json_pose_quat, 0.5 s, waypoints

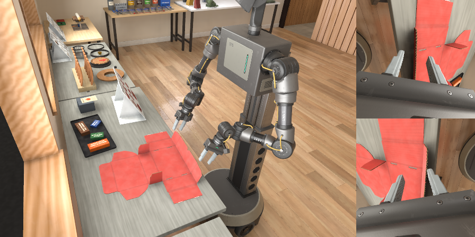R 401 -146 113, 44 1 -90, -89 -15 -44, 50. L 393 180 114, 52 -3 -85, 82 -27 51, 50. Base. Camera 1020 1047 1125, -38 -73 -57, -90 45 3
{"right": {"position": [0.401, -0.146, 0.113], "rotation": [0.151, -0.739, 0.635, -0.168], "gripper": 0.050}, "left": {"position": [0.393, 0.180, 0.114], "rotation": [0.173, 0.770, 0.577, 0.209], "gripper": 0.050}, "base": [0.000, 0.000, 0.000]}

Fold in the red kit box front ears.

{"right": {"position": [0.370, -0.169, 0.114], "rotation": [0.166, -0.671, 0.701, -0.174]}, "left": {"position": [0.387, 0.187, 0.114], "rotation": [0.173, 0.703, 0.669, 0.168]}}
